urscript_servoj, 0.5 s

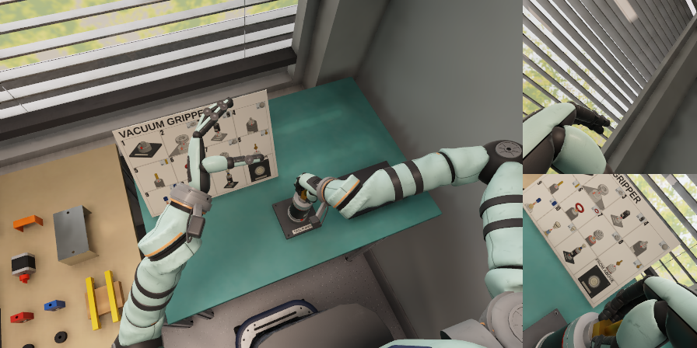R joints 73 56 -86 122 60 -78 108, 433 -117 176, -1 0 -100, 98 19 -1, 16, tips 11 24 104, 18 51 104, 4 55 105. L joints 37 25 -11 128 49 -48 106, 447 47 539, 15 -98 12, -93 -19 -31, 81, tips 13 10 103, 18 -89 104, 3 -89 105. Torso joints 381. Base. Camera 182 134 953, 40 -19 -90, -35 -93 4
servoj([1.2696, 0.9779, -1.5052, 2.1304, 1.0418, -1.3625, 1.8777]) # right
rq_move(205) # right
set_thumb([0.011, 0.024, 0.104]) # right
set_index([0.018, 0.051, 0.104]) # right
set_middle([0.004, 0.055, 0.105]) # right
servoj([0.6452, 0.4316, -0.1876, 2.2424, 0.8478, -0.8368, 1.8497]) # left
rq_move(0) # left
set_thumb([0.013, 0.010, 0.103]) # left
set_index([0.018, -0.089, 0.104]) # left
set_middle([0.003, -0.089, 0.105]) # left
set_torso([0.381])
set_base([0.000, 0.000, 0.0000])

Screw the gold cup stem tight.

servoj([1.2752, 0.9600, -1.5046, 2.1274, 1.0738, -1.4503, 1.9816]) # right
rq_move(252) # right
set_thumb([0.020, 0.045, 0.096]) # right
set_index([0.017, 0.042, 0.101]) # right
set_middle([0.004, 0.045, 0.101]) # right
servoj([0.6468, 0.4285, -0.1899, 2.2420, 0.8448, -0.8391, 1.8506]) # left
set_base([0.000, 0.000, -0.0001])
